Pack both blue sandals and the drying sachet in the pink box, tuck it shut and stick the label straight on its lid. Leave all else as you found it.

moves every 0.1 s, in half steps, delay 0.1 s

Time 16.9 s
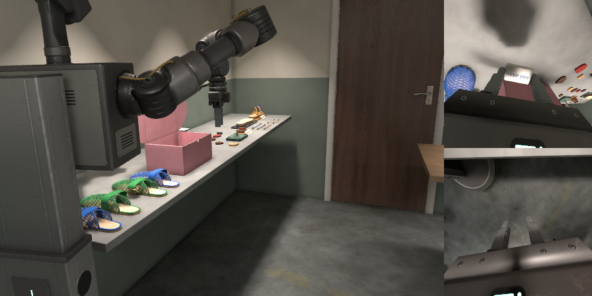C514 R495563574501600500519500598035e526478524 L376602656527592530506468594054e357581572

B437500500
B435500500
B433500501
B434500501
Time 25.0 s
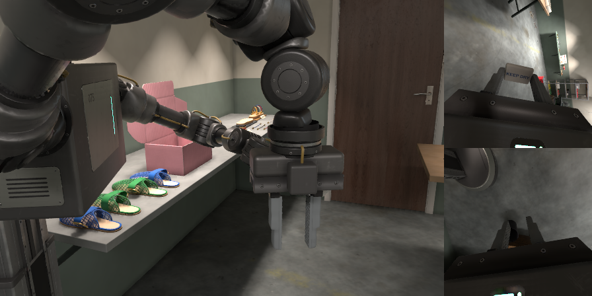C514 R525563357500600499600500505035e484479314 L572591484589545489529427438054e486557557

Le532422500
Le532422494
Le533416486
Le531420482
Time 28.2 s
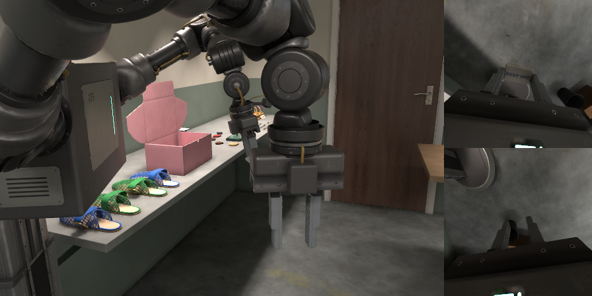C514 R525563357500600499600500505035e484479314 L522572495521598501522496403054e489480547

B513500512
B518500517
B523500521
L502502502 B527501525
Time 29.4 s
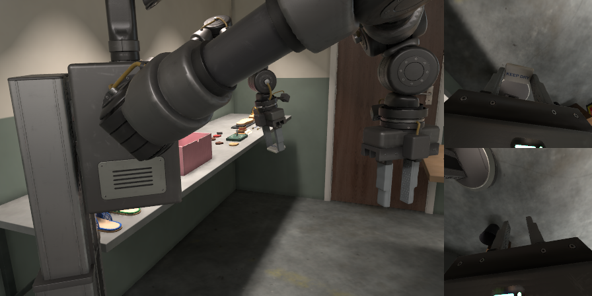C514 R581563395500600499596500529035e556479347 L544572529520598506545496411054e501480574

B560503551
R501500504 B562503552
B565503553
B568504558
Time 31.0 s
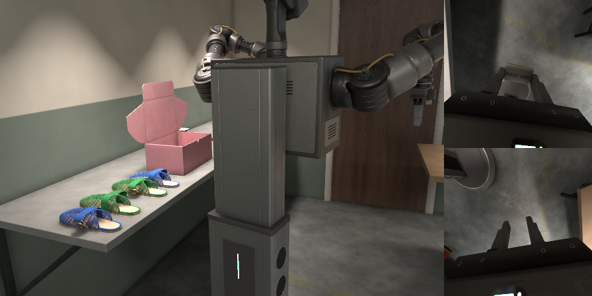C514 R672563565501600499554500584035e683479507 L559572643512598517592496461054e497480648

B572505560
B571505558
B569504556
B568504555
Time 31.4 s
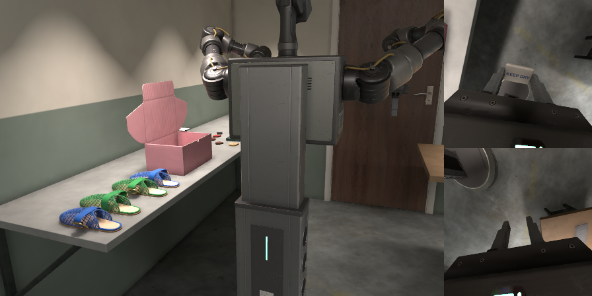C514 R675563618501600499538500593035e696479563 L548572673508598519598496479054e487480666

B565504554
B563504552
B559503547
B557503545
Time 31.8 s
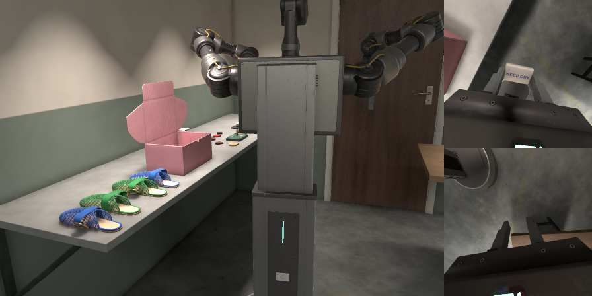C514 R667563671501600499520500598035e698479626 L533572701504598520600496498054e472480684

R501498496 B553503542
B549503539
B546502535
B544502532
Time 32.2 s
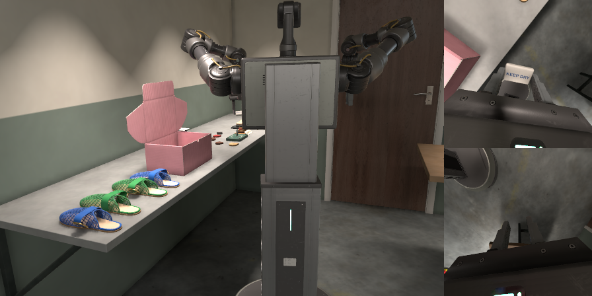C514 R657563703501600500507500600035e694479657 L520572717502598520599496510054e464480691

B539501528
B535501525
B531501522
B526501519
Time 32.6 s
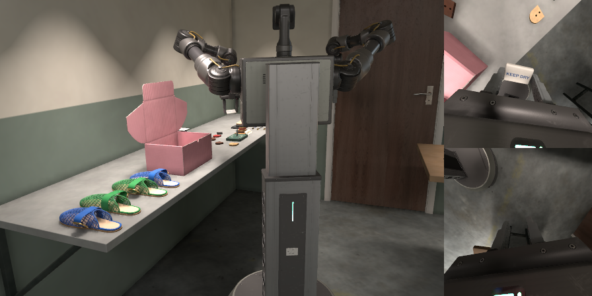C514 R644563732501600500496500600035e686479693 L506572731500598521598496521054e453480699

B522501515
R502498496 L502498498 B518500511
B514500508
L504498500500500502500 B509500506
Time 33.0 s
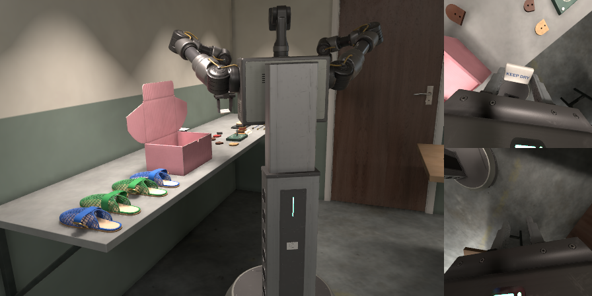C514 R638563745502600500491500600035e682479706 L500572737499598521597496526054e449480703

hold
L500498496
hold
hold
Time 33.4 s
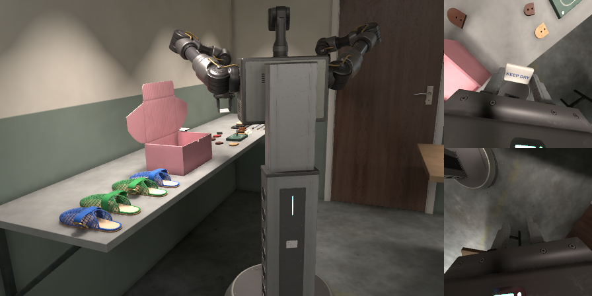C514 R638563747501600500491500600035e682479707 L500572738498598520597497526054e449480704

hold
hold
hold
hold
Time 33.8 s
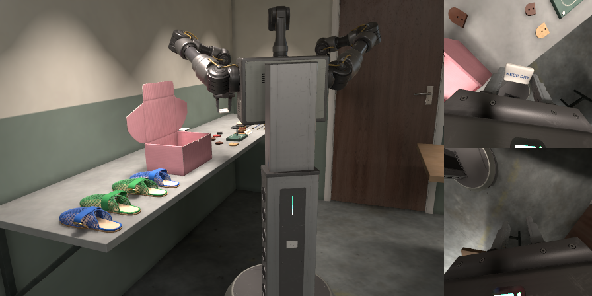C514 R637563747501600500491500600035e681479708 L499572738498598521596497526054e449480703

hold
B500500502
B499500509
B499500519
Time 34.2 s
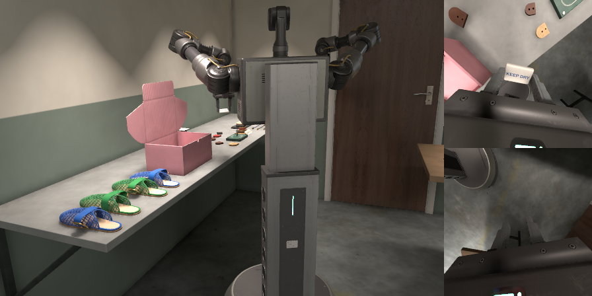C514 R636563747501600500490500600035e680479709 L499572737498598521596497527054e448480702

B498500529
R496498500 L496500498 B498500537
L496500498 B497500546
R496500500 B497500553
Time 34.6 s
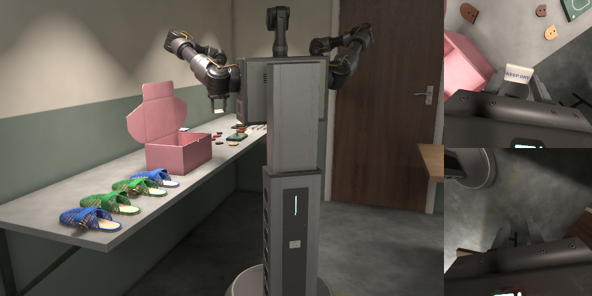C514 R625563753501600500481500598035e671479720 L489572730496598520593497536054e440480689

R498500500 L498500498 B496500560
B496500566
B495500571
R499498498 B495500577
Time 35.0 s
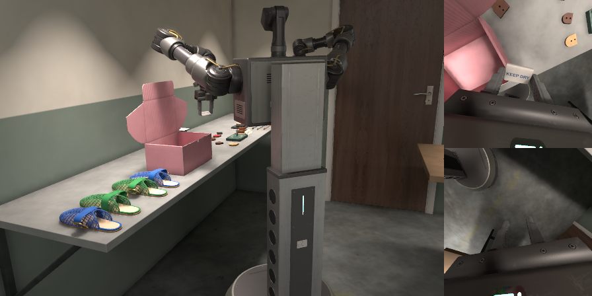C514 R600563760501600500463500593035e650479737 L470572713492598519585497552054e430480662

B495500580
B495500582
R498500499 B494500583
R500500500 B494500583
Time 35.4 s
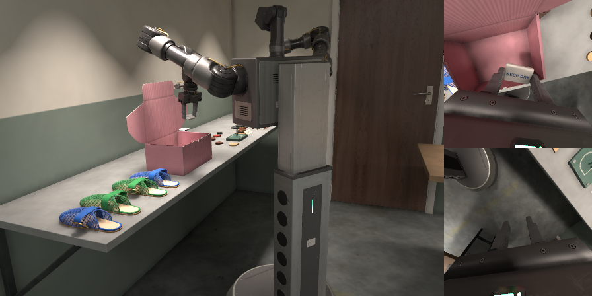C514 R566563763501600501442500582035e620478753 L451572687488598517571497571054e424480627

L501498498 B494500583
B495500580
B495500577
B495500574
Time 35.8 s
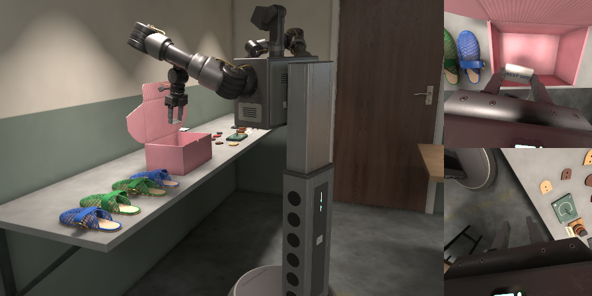C514 R536563759501600501427500568035e595479759 L440572660485598514554497584054e426480601

B495500567
B496500561
B496500554
R503500500 L501500502 B497500545
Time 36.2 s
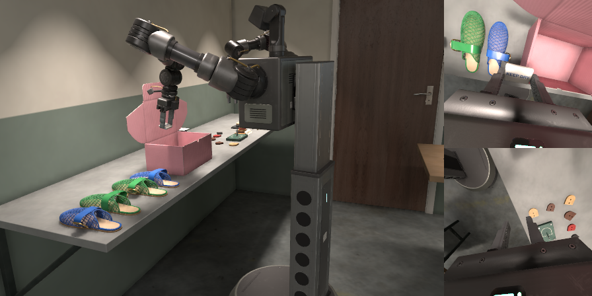C514 R509563749501600501414500551035e567479762 L435572632482598510536497593054e433480571

B497500537
B498500528
B499500518
R502500503 L499498503 B499500510
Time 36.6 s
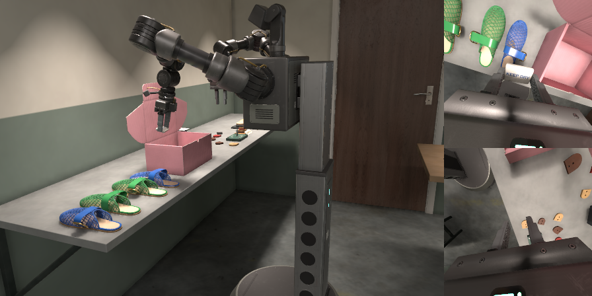C514 R494563740501600501409500540035e549479760 L435572615481598508524497597054e441480554

R502500503 L500500504
hold
hold
hold
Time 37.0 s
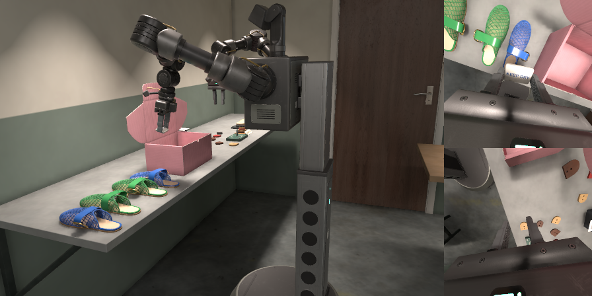C514 R493563740501600501408500539035e549479760 L436572615481598508523497597054e441480554

L499500498
hold
hold
hold
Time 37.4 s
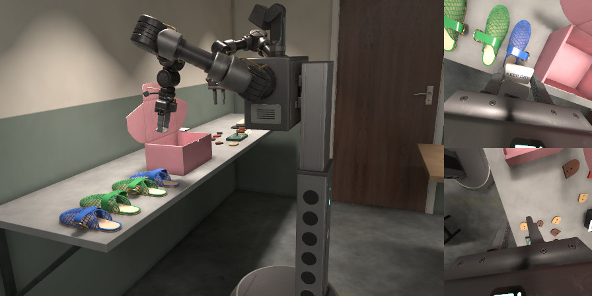C514 R493563740501600501408500540035e549479760 L435572615481598508523497597054e441480554

E503499
E519492
E542483
E558477
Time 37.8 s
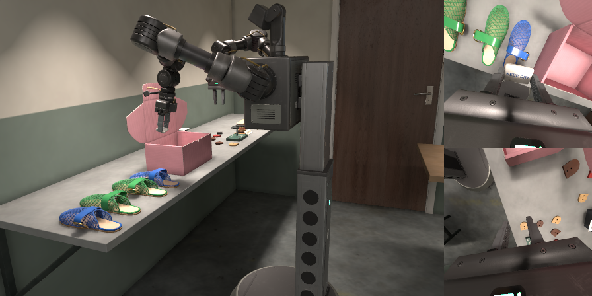C514 R494563740501600501408500540035e549479760 L436572615481598508523497597054e441480554

E554479
hold
hold
hold
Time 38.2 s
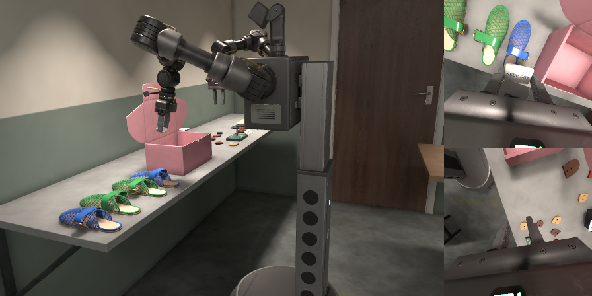C514 R494563740501600501408500540035e549479760 L436572615481598508523497597054e441480554

hold
hold
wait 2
B502500500
B508500500
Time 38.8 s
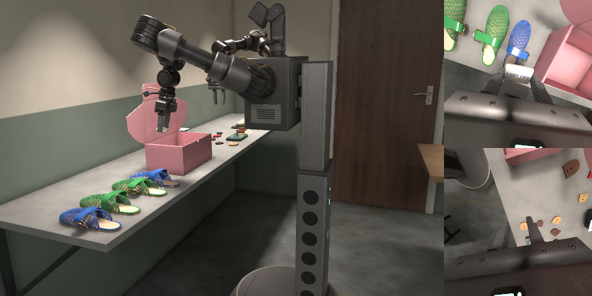C514 R494563740501600501408500540035e549479760 L436572615481598508523497597054e441480554

B513500500
B511500499
hold
hold
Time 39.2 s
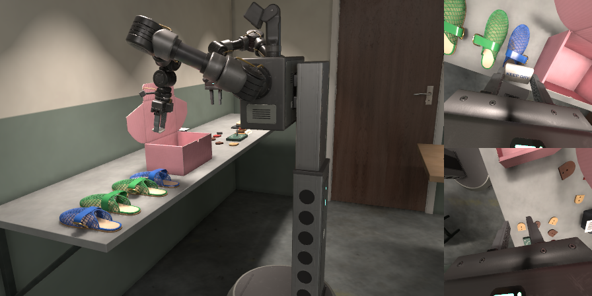C514 R489563742501600501408500539035e545479761 L431573616481598508523497597054e438480555

hold
hold
hold
hold
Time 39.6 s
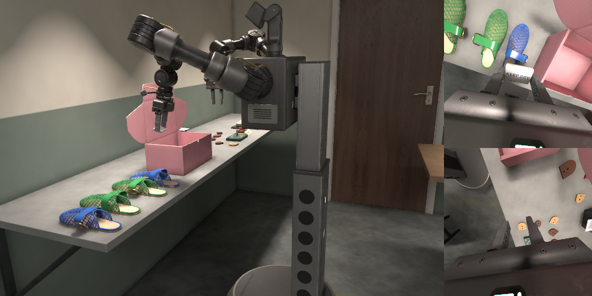C514 R490562741500600501408500540035e545479762 L432572616481598508523497597054e438480556

hold
hold
hold
L509502525499502498500
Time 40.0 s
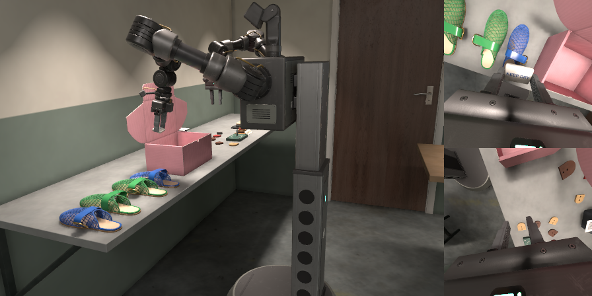C514 R490562741501600501408500539035e545479762 L432572616481598508523497597054e437480555

L512508553496506495500
L517512584493508491500
L522514604492510488500
L531514618494512487500e509514622
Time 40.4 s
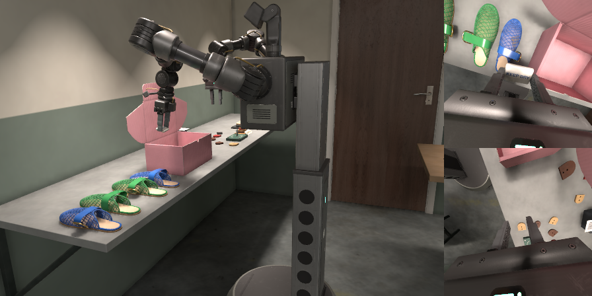C514 R490563741501600501408500539035e545479762 L434574628485599506527499596054e437481566

L532518624494512487500e519516628
L530528623494512487500e523526628
L526542615494512487500e525540622
L517566591497508490500
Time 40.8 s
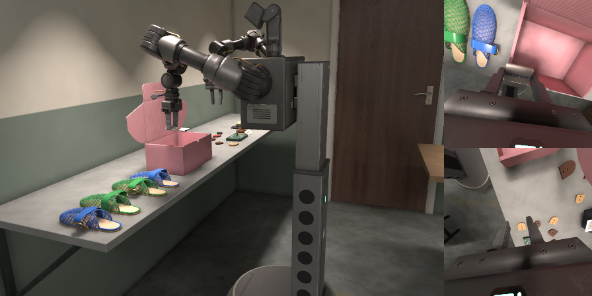C514 R490562741500600501408500539035e545478762 L441580656497600501536500593054e441487598

L506588560498506494500
L496602532
L492608515
L489612505
